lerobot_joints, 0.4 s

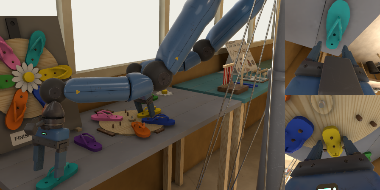R joints -48 37 44 -13 -96 138, 453 121 25, 0 -34 -94, 100 0 0, 67. L joints 64 27 66 -8 -84 -140, 294 728 48, -5 20 -98, -97 -24 0, 69. Torso joints 724. Base. Camera -380 1078 461, 64 -72 -27, -75 -67 -1
{"right_j1.pos": -47.8, "right_j2.pos": 37.2, "right_j3.pos": 43.7, "right_j4.pos": -13.1, "right_j5.pos": -95.9, "right_j6.pos": 138.4, "right_grip.pos": 71, "left_j1.pos": 64.4, "left_j2.pos": 27.4, "left_j3.pos": 66.3, "left_j4.pos": -7.5, "left_j5.pos": -84.4, "left_j6.pos": -140.4, "left_grip.pos": 74, "t1.pos": 724.2, "forward.pos": 0.0, "left.pos": 0.0, "turn_left.pos": 0.0}

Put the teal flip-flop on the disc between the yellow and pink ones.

{"right_j1.pos": -47.7, "right_j2.pos": 37.3, "right_j3.pos": 43.4, "right_j4.pos": -13.1, "right_j5.pos": -95.7, "right_j6.pos": 138.3, "right_grip.pos": 73, "left_j1.pos": 64.8, "left_j2.pos": 28.9, "left_j3.pos": 58.5, "left_j4.pos": -7.6, "left_j5.pos": -78.3, "left_j6.pos": -140.0, "left_grip.pos": 31, "t1.pos": 724.1, "forward.pos": -0.1, "left.pos": 0.0, "turn_left.pos": 0.0}
